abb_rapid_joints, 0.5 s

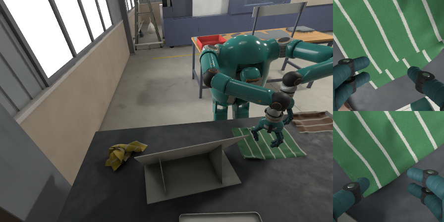R joints 94 35 -73 63 95 -87 -9, 567 -85 100, -4 7 -100, 57 82 3, 49, tips 0 -34 145, 12 32 146, -12 33 146. L joints 97 43 -79 103 -90 82 -44, 434 43 99, 6 -1 -100, -57 -82 -3, 50, tips 0 34 145, 12 -33 146, -12 -33 146. Torso joints 479. Base. Camera 1077 -518 720, -79 -2 -61, 4 100 -9
T_ROB_R: MoveAbsJ [93.6,35.1,-73.3,62.6,95.0,-87.5,-9.0], vmax, fine, tool0;
T_ROB_R: g_MoveTo 49.4;
T_ROB_R: Set_thumb [0.0,-34.0,145.5];
T_ROB_R: Set_index [11.5,32.5,146.3];
T_ROB_R: Set_middle [-11.5,32.6,146.4];
T_ROB_L: MoveAbsJ [96.7,42.9,-79.4,103.4,-90.2,81.8,-44.0], vmax, fine, tool0;
T_ROB_L: g_MoveTo 49.7;
T_ROB_L: Set_thumb [0.0,34.0,145.2];
T_ROB_L: Set_index [11.5,-32.9,146.5];
T_ROB_L: Set_middle [-11.5,-32.6,146.5];
Set_torso [479.0];
Set_base [0.0,0.0,0.0];

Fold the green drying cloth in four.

T_ROB_R: MoveAbsJ [94.2,29.8,-73.3,56.5,95.2,-89.2,-29.4], vmax, fine, tool0;
T_ROB_L: MoveAbsJ [97.6,38.0,-80.2,103.5,-91.2,82.8,-19.4], vmax, fine, tool0;
T_ROB_L: g_MoveTo 50.3;
